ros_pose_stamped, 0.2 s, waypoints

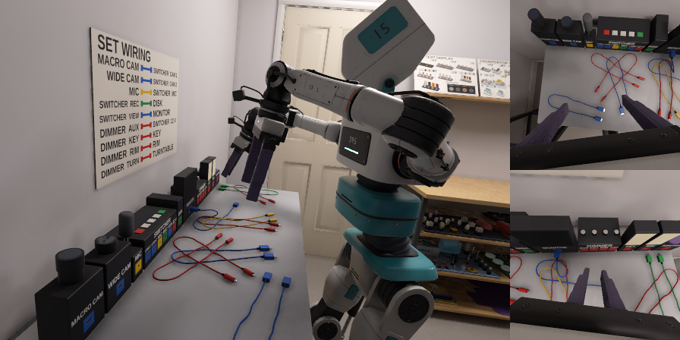R 524 -281 161, 39 -17 -90, -40 -92 0, 28. L 492 219 261, 20 0 -98, 0 -100 0, 128. Base. Camera 583 909 468, -14 -96 -23, -99 12 9
right_pose: {position: {x: 0.5243, y: -0.2814, z: 0.1607}, orientation: {x: 0.956, y: -0.198, z: 0.214, w: 0.045}}
right_gripper: {position: 0.0278}
left_pose: {position: {x: 0.4924, y: 0.2189, z: 0.2607}, orientation: {x: 0.995, y: -0.001, z: 0.103, w: 0.001}}
left_gripper: {position: 0.1280}
base: {forward: 0.0000, left: 0.0000, turn_left: 0.000}

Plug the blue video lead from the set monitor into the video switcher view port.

right_pose: {position: {x: 0.5243, y: -0.2813, z: 0.1607}, orientation: {x: 0.956, y: -0.198, z: 0.214, w: 0.045}}
left_pose: {position: {x: 0.4922, y: 0.2175, z: 0.2617}, orientation: {x: 0.995, y: -0.002, z: 0.103, w: 0.002}}
base: {forward: 0.0000, left: 0.0000, turn_left: -0.111}
